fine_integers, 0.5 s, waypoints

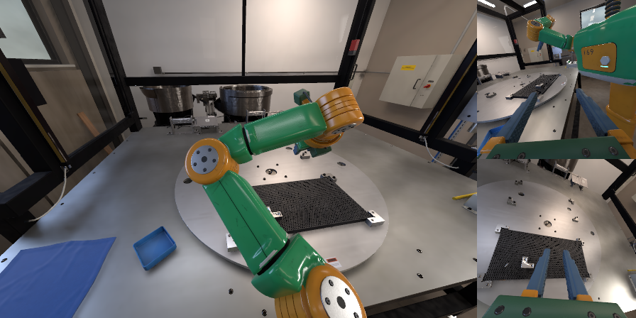R 185 -512 1273, 28 -71 -65, -75 -58 32, 26. L 333 75 1148, -44 -90 -7, -90 44 -6, 80. Camera 104 -75 1481, 49 -70 -51, -82 -57 0
18535,-51202,127324,22284,-8974,7703,2572,33278,7513,114763,8686,-14847,8916,8000

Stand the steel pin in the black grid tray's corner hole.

23944,-51534,127721,16443,-11786,8030,2572,33336,7576,114772,8668,-14845,8930,8000
